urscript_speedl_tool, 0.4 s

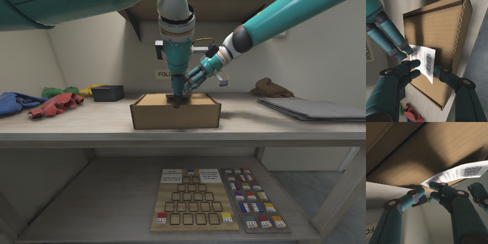R 6 70 463, -75 65 8, -35 -29 -89, 9, tips 0 -13 145, 12 12 146, -12 14 147. L -14 55 362, -2 76 65, 3 65 -76, 26, tips 0 22 145, 12 -21 147, -12 -21 147. Base. Camera 964, 0 39 92, 100 0 0

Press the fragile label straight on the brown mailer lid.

speedl(in_tool([0.000, 0.000, 0.000, 0.00, 0.00, 0.00]), a=5) # right
rq_move(200) # right
set_thumb([0.000, -0.006, -0.002]) # right
set_index([0.000, 0.003, 0.001]) # right
set_middle([0.000, 0.000, 0.000]) # right
speedl(in_tool([-0.002, 0.015, -0.026, 0.00, 0.00, 0.00]), a=5) # left
rq_move(203) # left
set_thumb([0.000, 0.000, 0.000]) # left
set_index([0.000, 0.000, 0.000]) # left
set_middle([0.000, 0.000, 0.000]) # left
set_base([0.000, 0.000, 0.000])
